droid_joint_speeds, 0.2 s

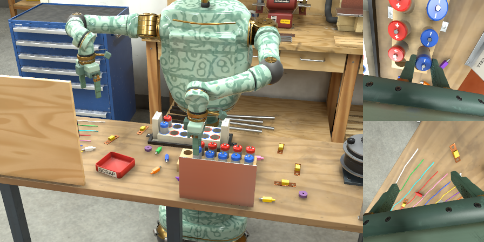R joints 119 89 -107 124 -125 115 -145, 349 -411 177, 0 0 -100, 62 78 0, 110. L joints 90 13 -90 68 117 -103 -2, 557 60 90, 0 0 -100, 100 -1 0, 31. Torso joints 340. Base. Camera 1828 294 917, -85 -19 -49, -21 98 -1

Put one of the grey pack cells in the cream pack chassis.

[-0.01, -0.01, 0.00, -0.02, 0.01, -0.01, 0.00, 0.00, 0.33, 0.04, 0.04, 0.15, 0.41, -0.32, 0.25, 1.00, 0.000, 0.000, 0.000, 0.00]
